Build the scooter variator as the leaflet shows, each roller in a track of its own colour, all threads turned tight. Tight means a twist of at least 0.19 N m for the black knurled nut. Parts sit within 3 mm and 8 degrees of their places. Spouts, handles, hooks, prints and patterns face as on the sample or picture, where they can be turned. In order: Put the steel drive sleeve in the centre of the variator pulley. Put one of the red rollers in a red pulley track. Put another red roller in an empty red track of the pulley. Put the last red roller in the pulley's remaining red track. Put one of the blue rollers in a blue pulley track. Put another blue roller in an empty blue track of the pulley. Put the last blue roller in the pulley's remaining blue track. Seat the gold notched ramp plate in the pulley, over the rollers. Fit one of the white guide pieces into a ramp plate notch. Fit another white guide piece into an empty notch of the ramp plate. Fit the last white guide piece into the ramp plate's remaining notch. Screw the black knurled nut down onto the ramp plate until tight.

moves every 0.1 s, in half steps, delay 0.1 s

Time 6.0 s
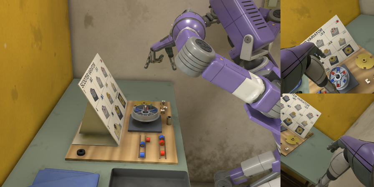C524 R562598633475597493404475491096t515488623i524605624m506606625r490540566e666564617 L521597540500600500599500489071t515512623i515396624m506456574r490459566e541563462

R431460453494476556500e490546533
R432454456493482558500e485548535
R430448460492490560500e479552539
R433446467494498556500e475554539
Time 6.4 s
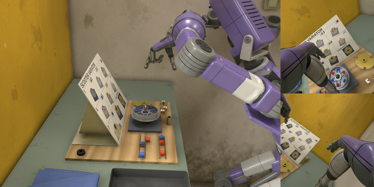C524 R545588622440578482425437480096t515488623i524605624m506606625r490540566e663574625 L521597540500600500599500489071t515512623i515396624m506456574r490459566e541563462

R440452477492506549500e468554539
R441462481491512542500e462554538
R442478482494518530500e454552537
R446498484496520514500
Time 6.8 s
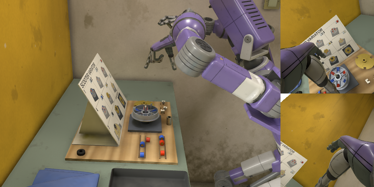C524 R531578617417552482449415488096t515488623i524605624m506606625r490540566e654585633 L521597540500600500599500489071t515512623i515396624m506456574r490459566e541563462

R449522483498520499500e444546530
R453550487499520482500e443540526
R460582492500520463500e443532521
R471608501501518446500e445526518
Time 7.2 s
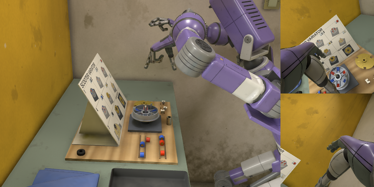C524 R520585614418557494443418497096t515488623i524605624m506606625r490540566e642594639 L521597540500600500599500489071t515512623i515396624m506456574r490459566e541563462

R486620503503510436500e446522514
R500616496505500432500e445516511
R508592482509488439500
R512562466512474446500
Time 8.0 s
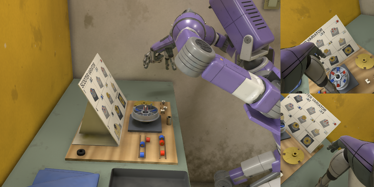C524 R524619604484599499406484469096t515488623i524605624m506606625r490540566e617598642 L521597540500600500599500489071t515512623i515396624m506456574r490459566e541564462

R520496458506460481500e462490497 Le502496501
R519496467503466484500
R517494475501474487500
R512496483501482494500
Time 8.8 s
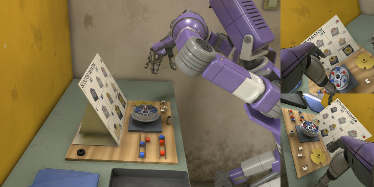C524 R530618594500600500422500438096t515488623i524605624m506606625r490540566e609596641 L521597540500600500599500489071t515512623i515396624m506456574r490459566e541563462

R502510470500494500500t500506501i500490501m500493500 L498510469500510500500t500494501i500507501
R502516449500490500500t500511501i500485501m500488500 L496516448500516500500t500488501i500511501
R504520434500488500500t500514501i500488500m500488500 L494520432500518500500t500484501i500509500
R505528417500488500500t500513501i500490500m500488500 L493526414500520500500t500486500
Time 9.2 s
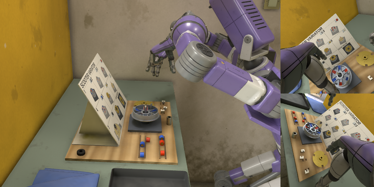C524 R531621584500600500426500433080t515498624i524591626m506596625r490540566e605597640 L520600529500600500598500478054t515501624i515409627m506456574r490459566e541568450

R506534405500488500500t500512500i500489500m500488500 L492530401500520500500t500487500i500506499
R505536400498488499500t500512500i500488500m500488500e442502482 L493532399501520498500t500487500i500509499
R505536400498488499500t500511500i500489500m500488500e441502481 L493534399499520497500t500487500i500510499
R507538403500488500500t500511500i500495500m500488500 L493534399498520499500t500489500i500511500e557548396
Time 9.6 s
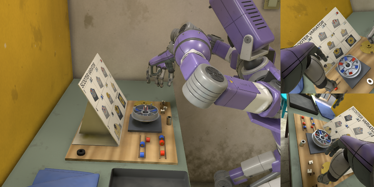C524 R532628565500600500432500427056t515511625i524580626m506583625r490540566e593598637 L519607510500600501594500465036t515487624i515416625m506456574r490459566e548579425

R506540405500488500500t500508500i500495500m500495500 L492536401500518500500t500491500i500512500e566546406
R507542407500488500500t500502500m500495500 L490538400500518500500t500492500i500511500e575548410
R507544412500488500500i500499500m500499500 L491540398500520500500t500498499i500504499e581546421
R504542428498488499500t500508499i499495499m500494499r500500499 L492540401498520499500t501483496i502517496m500500498r500500498e582540430
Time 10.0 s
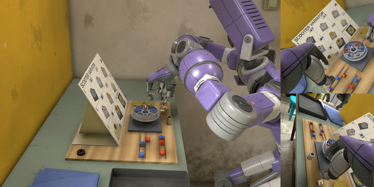C524 R533637544500600501439501421040t515519625i524574626m506574625r490540566e577600629 L517615488500600500588500452018t515476624i516429625m506456574r490459566e564590405

R503538447498488499500t500502500i500499500m500499500r499500500 L494540411498520499500t500499500i500503500m500500501r500501500e578532449
R502528470499490502500t500507499i500496499m500497499r500500499 L496538429500520500500t501491498i501509498m500500499r500500499e566524463
R502522486499492502500t500498500i500502500m500502500r500500501 L495536446500518500500t502479493i502520493m500500498r500500498
Rt500498500 L497528466500516500500t500498500i500502500m500500501r500500501
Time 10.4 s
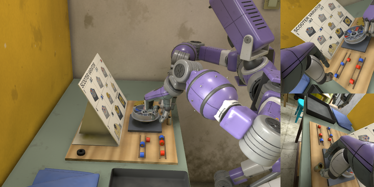C524 R534645534500600500445500416033t515523624i524571625m506571625r490540566e572604625 L516623470500600500580500439006t516468623i517438623m506456573r490460565e578596396

L496522483500512500500t500491498i501508498m500500499r500500499
R499500502 L499512493500506500500t499515504i498486504m500500502r500500502
Rr500500499 Lt499512503
Li498488503
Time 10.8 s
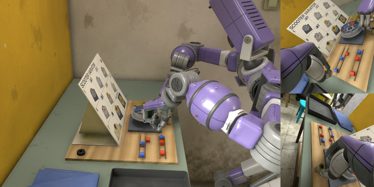C524 R534646534500600500446500416037t515521624i523573625m506573625r490540567e572604625 L516627467500600500575500434001t516465622i516441623m506456573r490460565e581597395

hold
R500502500
R502516501
R503528503
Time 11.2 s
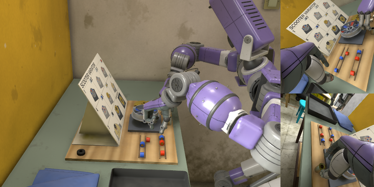C524 R534646534500600500446500416037t515521624i523573625m506573625r490540566e572605625 L516627467500600500575500434013t515473624i515434625m506456574r490460566e581597395

R501528503
R500520500500498500500
R500514500
R500510500
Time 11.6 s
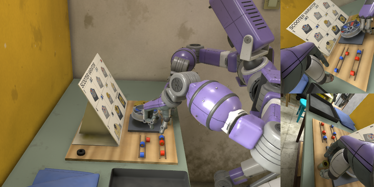C524 R534651534500600500447500415037t515521624i523573625m506573625r490540566e573608625 L516627467500600500575500434014t515474624i515433625m506456574r490460566e581597395

R500506500
hold
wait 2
Rt500505500i500496500m500496500
hold
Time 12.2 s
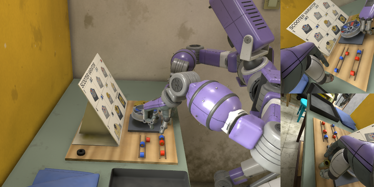C524 R534653534500600500447500415037t515521624i523573625m506573625r490540566e573608625 L516627467500600500575500434014t515474624i515433625m506456574r490460566e581597396

Rt500505500m500496500
Rt500504500i500496500m500496500
Rt500504500i500496500m500496500
Rt500504500m500496500
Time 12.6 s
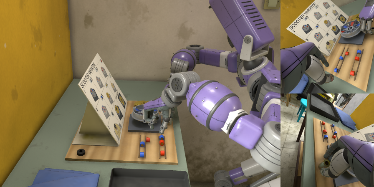C524 R534652534500600500447500415026t515527624i523568625m506568625r490540566e573608625 L516627467500600500575500434014t515474624i515433625m506456574r490460566e581597396

Rt500504500i500496500m500496500
Rt500504500i500496500m500496500
Rt500504500i500496500m500496500
Rt500499500i500498500m500501500
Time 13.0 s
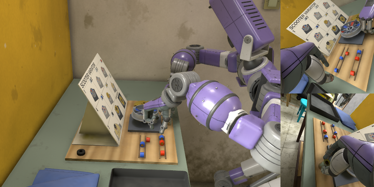C524 R534652534500600500447500415018t515530625i523564625m506563625r490540566e573608625 L516627467500600500575500434014t515474624i515433625m506456574r490460566e581597395

Rt500506498i500498499m500498499
Rt501513496i499496498m500495498r500500497
Rt501516495i499494498m500494497
Rt501514496m500494498r500500497
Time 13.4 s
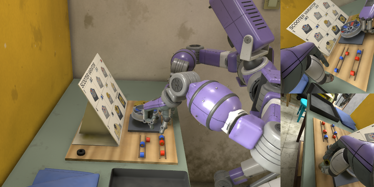C524 R534653534500600500447500415016t515532624i523563625m506563625r490540564e573608625 L516627467500600500575500434014t515474624i515433625m506456574r490460566e581597396

R500494500i499493498r500500497
R500482500m500493498
R498468499500504500500t501513496m500493497r500500497
R496454500500508500500i499492498r500501497
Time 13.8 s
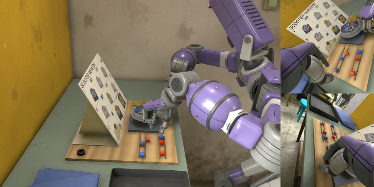C524 R534650534500600500447500415015t515533624i523563625m506563625r490540561e572606625 L516627467500600500575500434014t515474624i515433625m506456574r490460566e581597396

R486442498500510500500t501514495
R473432497500514500500t501515495r500501497
R458428497500518500500r500501498e476458479
R445434496500518500500e475456476
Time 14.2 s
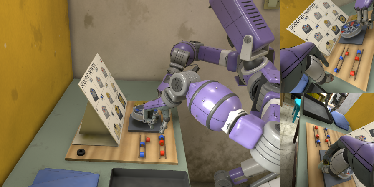C524 R530637534500600500439500421014t515533624i524564625m506561624r490541557e569599622 L516627467500600500575500434014t515474624i515433625m506456574r490460566e581597396

R435442494500518500500e472466473
R429454494500518500500i498490497r500501499
R432470495500518500500
R441488495500518500500
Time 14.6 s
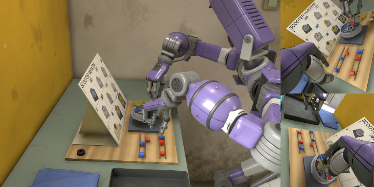C524 R514625533501600500427500431014t515533624i524564625m506561624r490543556e562594615 L516627467500600500575500434014t515474624i515433625m506456574r490460566e581596395

R460504498501516503500
R478512500501512503500
R492510499499508502500
R498506499
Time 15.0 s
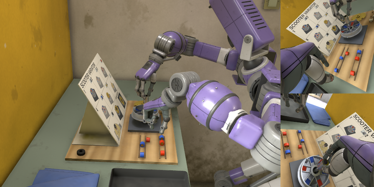C524 R508626532500600500422500438014t515533624i524564625m506561624r490543556e560594613 L516627467500600500575500434014t515474624i515433625m506456574r490460566e581596396

hold
hold
Rt503514496m500495499
R500502500
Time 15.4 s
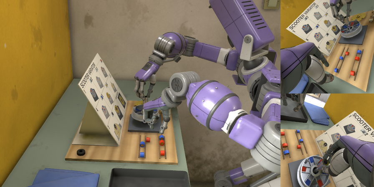C524 R508627532500600500421500439014t515533624i524564625m506561624r490543556e560594613 L516627467500600500575500434014t515474624i515433625m506456574r490460566e581596395

R499504502
R498508504
R499510502
R500512500
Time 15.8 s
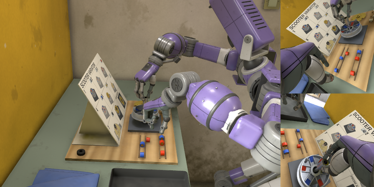C524 R508628533500600499421499439014t516533624i524564625m506561625r490543556e561595613 L516627467500600500575500434014t515474624i515433625m506456574r490460566e581596395

R500516500
R501516503
hold
R501514503
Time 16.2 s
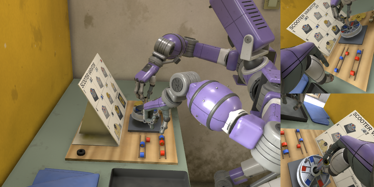C524 R507628532499600499421499438014t516534624i524564625m506561624r490543556e561596614 L516627467500600500575500434014t515474624i515433625m506456574r490460566e581596395

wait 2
R499508502
R499504502
hold
R503506499
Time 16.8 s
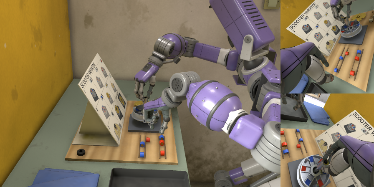C524 R507628533500600499421499438014t516533624i524564625m506561625r490543556e560595613 L516627467500600500575500434014t515474624i515433625m506456574r490460566e581596395

hold
R504506502t501514495i498489496m500496498
R502506505
R500506504
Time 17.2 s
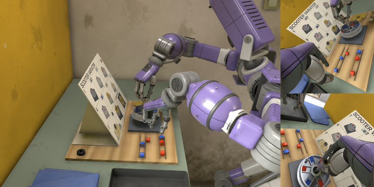C524 R508628532500600499421499439014t516533624i524564625m506561624r490543556e561596614 L516627467500600500575500434014t515474624i515433625m506456574r490460566e581596395

R496502500
hold
hold
R501500498
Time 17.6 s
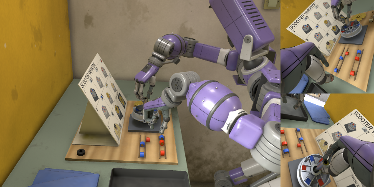C524 R507629533500600500421500439014t515533624i523564625m506561624r490543556e561596613 L516627467500600500575500434014t515474624i515433625m506456574r490460566e581596395

R501504498
R500508500
R500506500
hold
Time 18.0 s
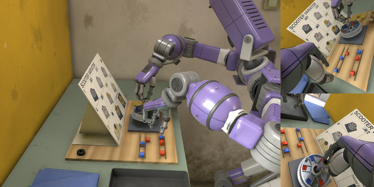C524 R508630533500600500421500439014t515533624i523564625m506561624r490543556e561596614 L516627467500600500575500434014t515474624i515433625m506456574r490460566e581596395

hold
R500506500
R500512500
R500516500e503500503
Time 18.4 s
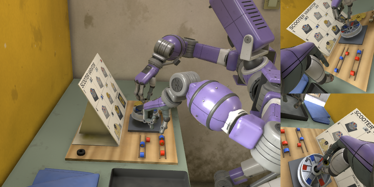C524 R508631533500600500421500438014t515533624i523564625m506561624r490543556e561597614 L516627467500600500575500434014t515474624i515433625m506456574r490460566e581596395

R500512500
R500506500
hold
hold
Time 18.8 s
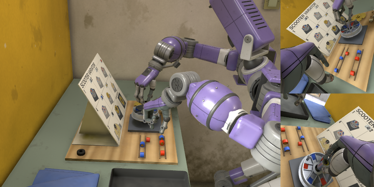C524 R508633533500600500421500439014t515533624i523563625m506561624r490543556e561597614 L516627467500600500575500434014t515474624i515433625m506456574r490460566e581596395

hold
R498514499
R497526501
R499534502m500498499
R500536500
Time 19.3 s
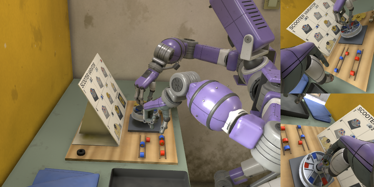C524 R508636533500600500421500438014t515532624i523563625m506560624r490543556e561599614 L516627467500600500575500434014t515474624i515433625m506456574r490460566e581596395

R498530499
R498520499
R498512499
hold
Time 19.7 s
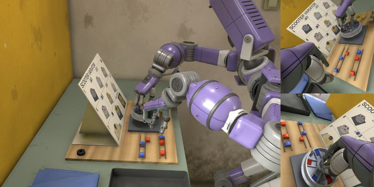C524 R508642533500600500421500438015t515532624i523563625m506560624r490543556e561602615 L516627467500600500575500434014t515474624i515433625m506456574r490460566e581596395

hold
Rt502512497i499493498m500498500
Rt501504499i500498499m500499500
Rt500499500i500501500m500501500
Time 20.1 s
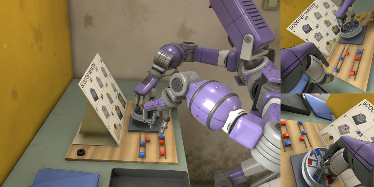C524 R508642533500600500421500438015t515532624i523563625m506560624r490543556e561602615 L516627467500600500575500434014t515474624i515433625m506456574r490460566e581596395

Rt500499500m500502500
Rt500499500i500502500m500503500
Rt500498500i500503500m500503500
Rt500497500i500504500m500504500
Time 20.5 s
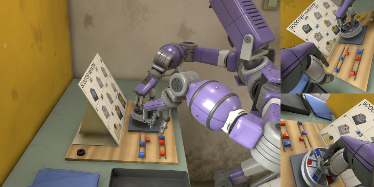C524 R508642533500600500421500438019t515529624i523565625m506562624r490543556e561602615 L516627467500600500575500434014t515474624i515433625m506456574r490460566e581596395

Rt500497499i500502500
Rt500497500m500503500r500499502
Rm500503501r500499505
R500498500i500501501r500499506
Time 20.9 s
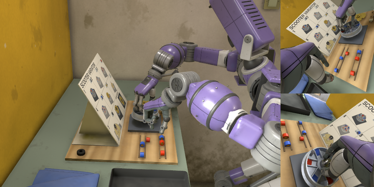C524 R508642533500600500421500439026t515526624i523567625m506566624r490542557e561602614 L516627467500600500575500434014t515474624i515433625m506456574r490460566e581596395

R500488500m500502501r500499505 L501506503500492500500
R500476500r500499505 L504512506500484500500
R500460500r500499504 L509520510500476500500
R500448504r500499503 L510526513500470500500
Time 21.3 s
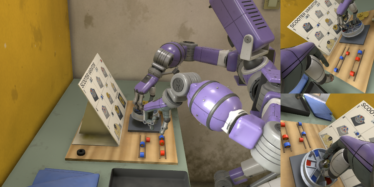C524 R508639533500600500421500439028t515525624i523569626m506568625r490541564e561600614 L516629468500600500580500440014t515474624i515433625m506456574r490460566e581597395

R507450518501502498500 L511534515498468499500
R515460537501504498500e521474522 L514540519498468499500
R522466561500504500500e541480541 L515540521500468500500
R529472580500506500500e559488555 L516542520500468500500
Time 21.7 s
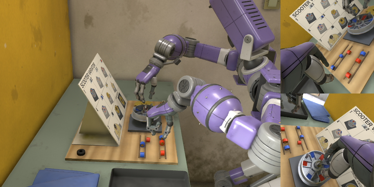C524 R510629538500600500420500440028t515525624i523569626m506569625r490540566e566595619 L519637471500600499592499461014t515474624i515433625m506456574r490460566e578598397

R533478590500506500500 L514540519500466500500
R534484593500506500500 L513538516500466500500
R534488593501506498500 L509532515500468500500
R534490593501506498500 L508526512500468500500
